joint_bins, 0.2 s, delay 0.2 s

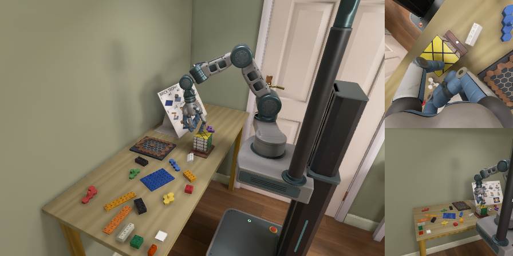R joints 72 -86 29 98 -7 66 21, 444 -50 121, -24 -1 -97, 97 -1 -24, 33, tips 0 -26 157, -23 0 97, 0 26 157, 14 0 132. Torso joints 574. Base. Camera 29 945 701, 35 -81 -47, -91 -42 4

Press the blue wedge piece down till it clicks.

126 131 132 126 127 126 128 54 128 128 128 128 128 128 128 128 128 128 128 128 128 128 128 128
